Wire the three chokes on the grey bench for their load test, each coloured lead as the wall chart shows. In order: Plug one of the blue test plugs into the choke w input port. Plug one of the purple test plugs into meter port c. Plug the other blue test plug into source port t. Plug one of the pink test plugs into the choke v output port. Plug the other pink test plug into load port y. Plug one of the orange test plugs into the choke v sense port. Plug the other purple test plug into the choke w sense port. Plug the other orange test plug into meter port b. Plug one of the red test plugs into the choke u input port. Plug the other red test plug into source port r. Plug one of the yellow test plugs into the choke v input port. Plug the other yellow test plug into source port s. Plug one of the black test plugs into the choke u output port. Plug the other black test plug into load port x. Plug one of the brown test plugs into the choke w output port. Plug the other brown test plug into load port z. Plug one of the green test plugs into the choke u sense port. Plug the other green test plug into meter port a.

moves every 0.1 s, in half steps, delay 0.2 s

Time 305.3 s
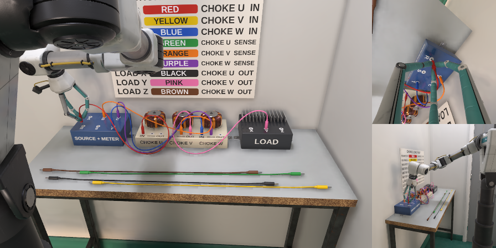C529 R393624490511596526507473596005t500489698i505506699m493503698e469548434

R501508498
R499510497
hold
hold
hold
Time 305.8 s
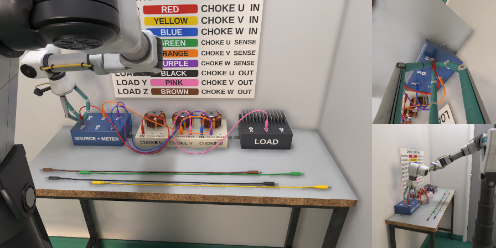C529 R394626490511596526507473596005t500489698i505506699m493504698e469549433

R499506497i481486490
R500512496t500516494m520489491
R500516496
R500518496i481486490
R499518495
R499522495
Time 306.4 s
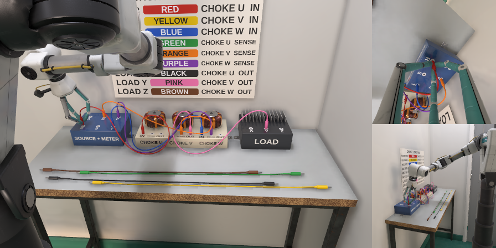C529 R394627490511596526507473596005t500489698i505506698m493504698e469550433

R499524495
R500526496
R500524496
hold
hold
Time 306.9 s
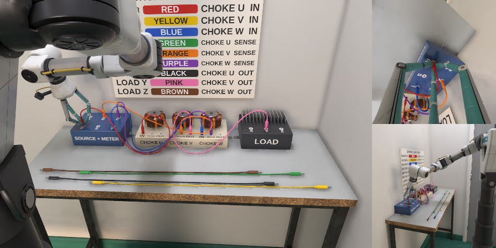C529 R394629490511596526507473596005t500490697i503508698m492504698e468551432

R501510494t500513496i485486492m519490492
R501504494t500504499i496492497m508496496
R500502496t500494502i508499501m496502500
R500496496t500490502i512501501m492505501
R501478494t500490502i513501502m491505502
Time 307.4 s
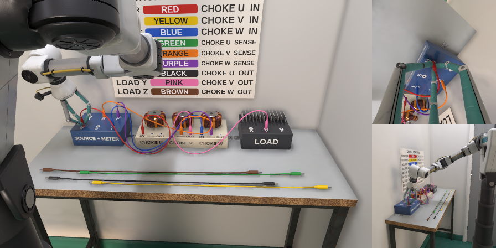C529 R394629490511596526507473596006t500491697i504509698m492505698e468551432

R499454490500498500500t500495501m494504501
R500430481497494501500i502501500m498501500e520470514
R501418468497490501500e529464515
R515416455496484500500t500501500i499500500
R535430444493478500500
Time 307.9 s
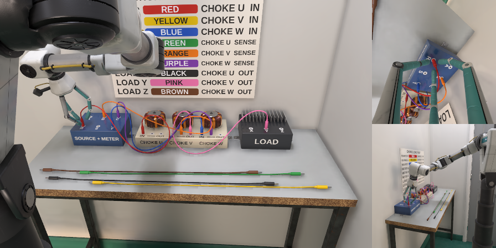C529 R394622488510596525505474596027t500480700i517510699m483510699e472547434

R566452444493474500500
R591474449493474500500
R612492453491474499500
R622500456491474499500e628482460
R626504456491474499500e632476450
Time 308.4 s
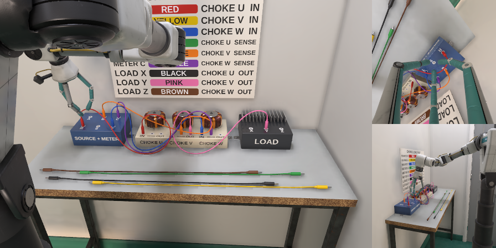C529 R406610477505597523488478597026t500481700i517510700m483510699e492543431

R626504456492474498500e629470444
R626504456492472498500
R625504458492472498500
R625504458491474499500
R627504459491474499500
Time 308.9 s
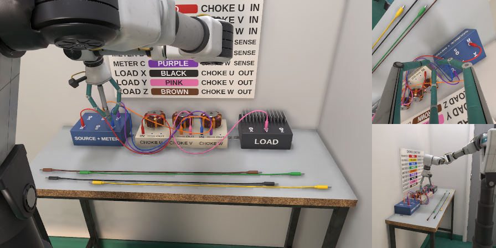C529 R431611468502598519471483594026t500481700i517510700m483510699e515539422

R625504458492474498500
R625504458493472496500
R625504458493472496500
R625504458493474496500
R625504458493474496500
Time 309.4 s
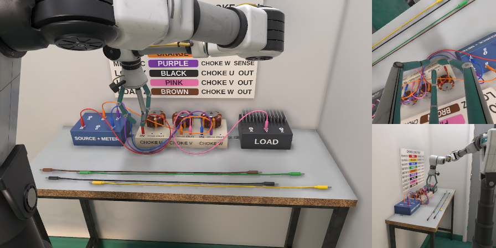C529 R459613459499599513452488587026t500481700i517510700m483510699e538531403

R625504458493474496500
R625504458493472496500
R626504456492472498500
R625502458493474496500
R625502458493474496500
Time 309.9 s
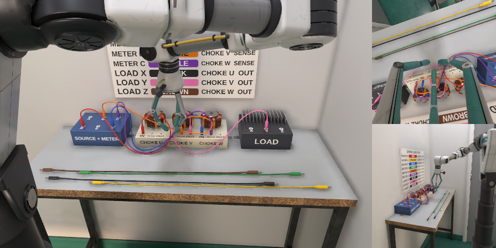C529 R490615449500600507433494574026t500481700i517510700m483510699e554517379

R625504458494474494500
R625504458494474494500
R625504458496472495500
R626504456496472495500e510462436
R625504458497472493500
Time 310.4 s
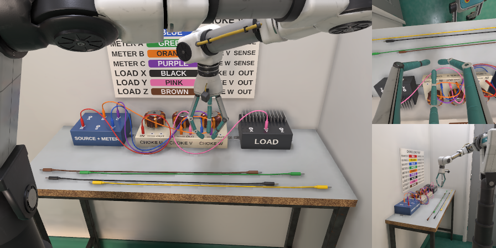C529 R515616441501600503420499561026t500481700i517510700m483510699e558508365

R623502457495474492500
R624504455495474492500
R623504457494474494500
R624510460495472492500
R622518463497472493500
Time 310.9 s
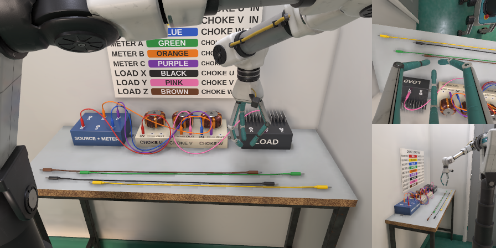C529 R544617431505600500410504543026t500481700i517510700m483510699e559500353

R618530466497472493500
R617540467497474493500e501508503
R614548473498474492500e502520513
R610550475498474492500
R598544477498476492500
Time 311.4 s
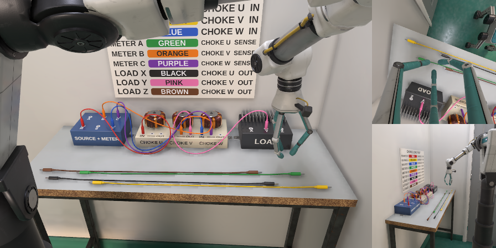C529 R571623423509600499403509523026t500481700i517510700m483510699e559496349

R580536480497480493500
R548522486
R522508494
hold
R497496498501500498500
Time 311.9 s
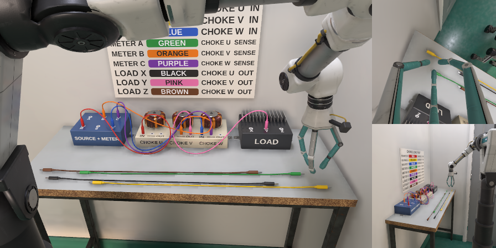C529 R592632419513599498401513507026t500481700i517510700m483510699e559500352

R497496498
Rt500490500i497498500m504498500
hold
hold
hold
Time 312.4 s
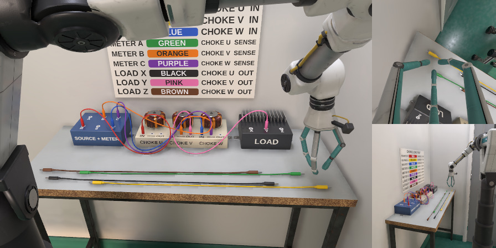C529 R592633419514599499401514506026t500479700i516509700m484509699e559500352

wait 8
R497498498
hold
hold
R507520492501500505500
R516544484501498510500
R524564479500498512500
R522566483501498510500
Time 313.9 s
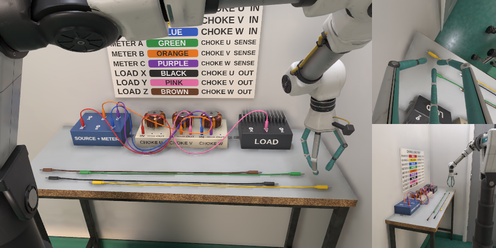C529 R593635418512599499401512506027t500471700i514508700m487508699e559500353

R513552489
R504534493501500503500
R499520495
R498512496
hold
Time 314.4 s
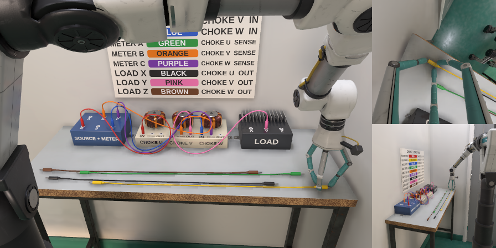C529 R597647416506600499400506505027t500471700i514508700m487508699e559507360

hold
hold
Ri496498500m504498500
hold
hold
hold
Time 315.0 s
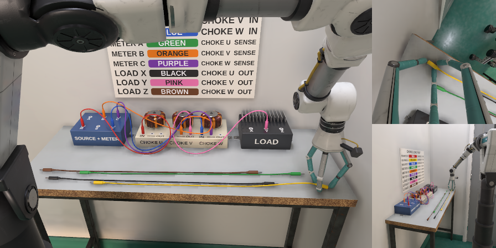C529 R597648416506600499400506505024t500471699i512507700m489507699e559508361

Rm501499500
Ri498499499m502499500
Rt500501500i497498499m502498500
Ri496498499
Rm503498500
hold
Rt500502500m503499499
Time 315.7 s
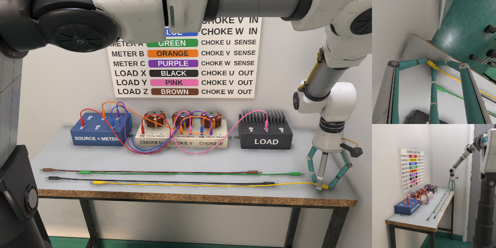C529 R597648416506600499400506505021t500471700i509505699m490505700e559508361

hold
hold
R492500498499500490500t500501500i500501500m500501499
R490498497498500480500
R488498497499500474500
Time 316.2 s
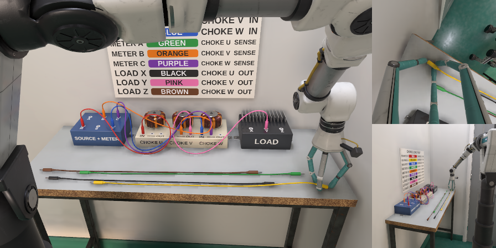C529 R597648416507600499400507505021t500471700i509505700m491505700e559507360

R488498497499500471500i501501500
R487498499499500471500t500499500m502500500
R487498499499500471500m503500500
R487498499500500469500i500500501
R488498500501500470500i499499501m503500501
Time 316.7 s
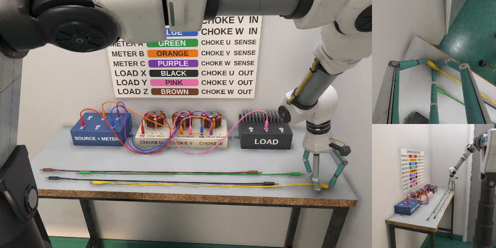C529 R596648416526596497404526505022t500471700i510506699m490506699e559507360

R489498498500500469500
R491498499500500469500i497499500m501500500
R489500498499498471500i496499499m500499499
R493498500501498479500i495499498m499499499
Ri495500497m499499498
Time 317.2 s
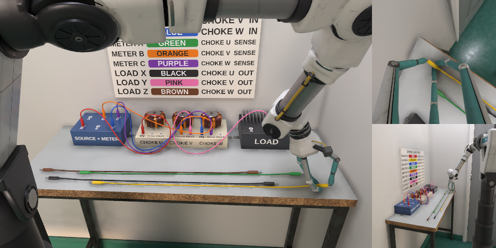C529 R596647416545589497411545505021t500471700i511505701m492506700e559509361

Rm500500498
Ri499501498m502501498
Ri503502500m503501499
R497498498500500493500i505502502m505501501
R493498496499500478500i506501503m505501502
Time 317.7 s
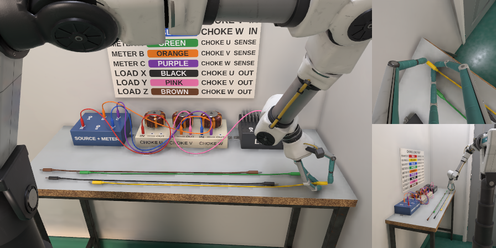C529 R596647416553585497415553504020t500471700i507505698m490505698e558511363

R490500497500500469500i502500502m502500502
R489500498499500467500i499499500m498499500
R491498499500500477500i497499499
hold
R498496499
